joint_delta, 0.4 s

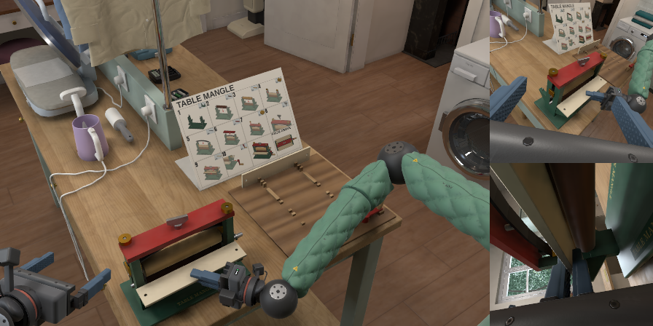R joints 80 19 -107 119 -24 -69 14, 677 216 104, 82 58 0, 0 0 -100, 5. L joints -45 83 62 119 -47 49 -41, 630 471 364, 53 -76 -37, -82 -58 0, 110. Torso joints 686. Base. Camera 1 536 1032, 64 -45 -62, -58 -81 -1

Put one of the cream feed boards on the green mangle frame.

R491497492493486497511495 B500500500
